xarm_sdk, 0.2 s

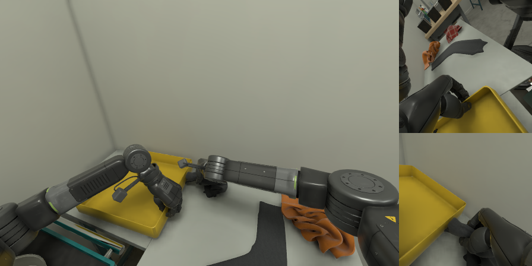R 581 91 47, 8 27 -96, 99 10 11, 0, tips 15 36 125, 21 49 125, 3 48 126, -12 47 122, -28 90 109. L 420 171 51, 9 15 -98, 18 97 16, 0, tips 15 -40 124, 21 -53 124, 5 -53 125, -13 -52 121, -28 -54 109. Base. Head 8 30. Camera 91 14 567, 85 12 -52, 14 -99 0
right.set_servo_cartesian([581.4, 91.2, 47.1, 173.7, -14.7, 97.6])
right.set_gripper_position(0)
right.move_thumb(14.6, 36.2, 124.7)
right.move_index(21.0, 48.9, 125.2)
right.move_middle(3.2, 48.0, 126.0)
right.move_ring(-12.3, 47.0, 121.8)
right.move_little(-27.9, 90.1, 108.9)
left.set_servo_cartesian([420.3, 171.3, 50.9, 170.7, 3.7, 169.1])
left.set_gripper_position(0)
left.move_thumb(15.2, -40.2, 124.3)
left.move_index(20.8, -52.8, 123.7)
left.move_middle(5.2, -53.2, 124.6)
left.move_ring(-13.4, -51.8, 120.6)
left.move_little(-27.6, -53.5, 109.3)
base.move(0.0, 0.0, 0.0)
head.move(8.0, 30.1)

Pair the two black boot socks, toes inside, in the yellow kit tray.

right.set_servo_cartesian([581.4, 91.9, 45.3, 173.5, -14.8, 97.6])
right.move_thumb(17.1, 58.3, 116.1)
right.move_index(19.7, 37.5, 120.4)
right.move_middle(4.4, 41.2, 122.3)
right.move_ring(-12.3, 47.2, 121.8)
right.move_little(-27.6, 90.3, 109.0)
left.set_servo_cartesian([420.6, 171.8, 48.7, 170.0, 4.0, 169.5])
left.set_gripper_position(1)
left.move_thumb(16.9, -65.3, 113.2)
left.move_index(20.0, -43.7, 119.5)
left.move_middle(4.6, -46.2, 121.4)
left.move_ring(-11.9, -45.1, 117.0)
left.move_little(-27.5, -53.5, 109.3)
